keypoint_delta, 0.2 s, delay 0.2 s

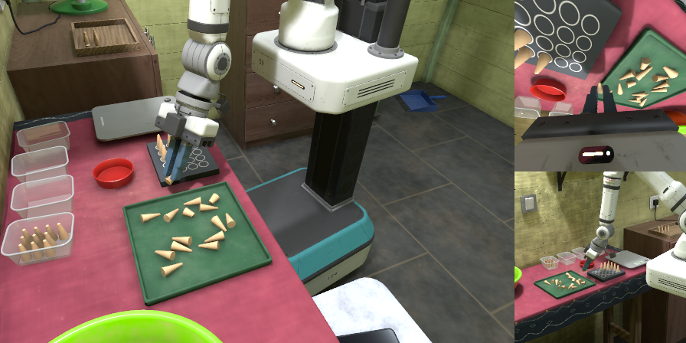R -146 452 560, -30 88 -38, 82 3 -57, 10. Base. Camera 506, 2 62 78, 100 -4 0

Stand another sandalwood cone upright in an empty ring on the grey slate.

R489484501542525553539526565 B500500500
